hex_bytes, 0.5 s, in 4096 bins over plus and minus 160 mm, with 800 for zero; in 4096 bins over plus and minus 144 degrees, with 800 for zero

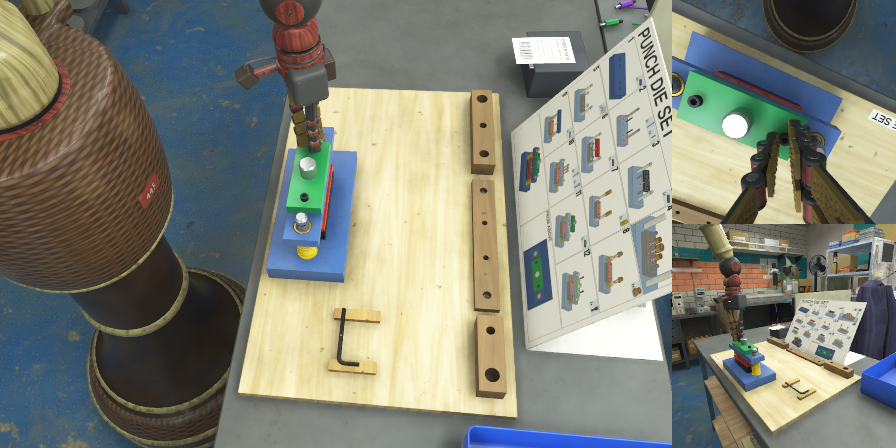R -81 744 652, 1 100 0, -34 0 94, 10. Base. Camera 1774, -5 84 54, 100 5 0

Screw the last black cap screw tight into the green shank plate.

8108008017FD803B8CF0F800800800
